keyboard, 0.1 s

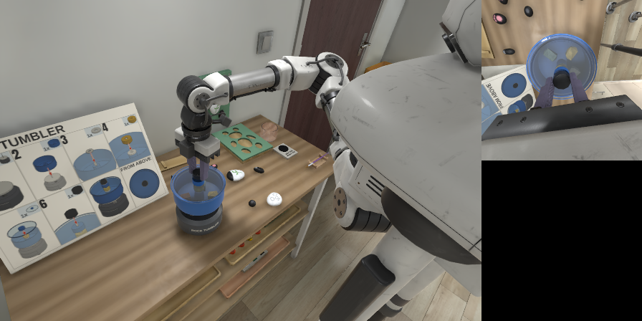R -77 476 523, 0 100 0, 79 0 -61, 31. Base. Camera 671, 5 63 77, 100 -8 0

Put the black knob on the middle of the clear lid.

> e1 z11
